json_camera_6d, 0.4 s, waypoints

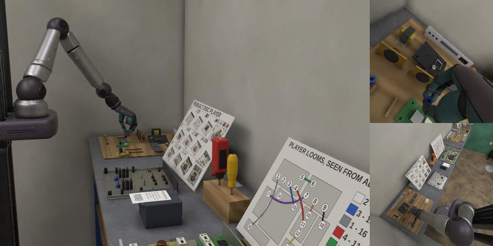R -288 36 2076, -1 98 21, 97 -4 24, 6, tips 15 36 124, 24 57 125, 7 57 125, -10 42 56, -22 42 51. Base. Camera 1368, 1 -98 -21
{"arm": {"position": [-0.288, 0.036, 2.076], "rotation": [-0.244, -0.206, 0.948, 0.970, -0.043, 0.240], "gripper": 0.006, "thumb": [0.015, 0.036, 0.124], "index": [0.024, 0.057, 0.125], "middle": [0.007, 0.057, 0.125], "ring": [-0.010, 0.042, 0.056], "little": [-0.022, 0.042, 0.051]}, "base": [0.000, 0.000, 0.000]}

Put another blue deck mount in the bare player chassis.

{"arm": {"position": [-0.251, 0.042, 1.944], "rotation": [-0.187, -0.206, 0.960, 0.982, -0.029, 0.185], "gripper": 0.000, "thumb": [0.018, 0.051, 0.119], "index": [0.022, 0.050, 0.123], "middle": [0.006, 0.050, 0.121], "ring": [-0.011, 0.043, 0.055], "little": [-0.021, 0.041, 0.052]}, "base": [0.000, 0.000, 0.000]}
